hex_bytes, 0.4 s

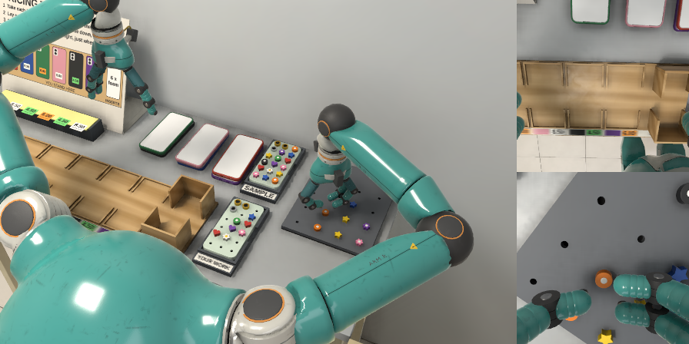R 149 886 824, 0 100 0, 95 0 33, 16, tips 0 -17 129, 12 16 131, -12 16 131. L -291 682 944, 0 100 0, 90 0 -45, 126, tips 0 75 145, 12 -74 147, -12 -74 147. Base. Camera 928, 0 69 72, 100 0 0

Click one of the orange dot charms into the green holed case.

8037F790E800800800DF8800800800800800800800800800800800800800800800000800800800800800800800800800800800800
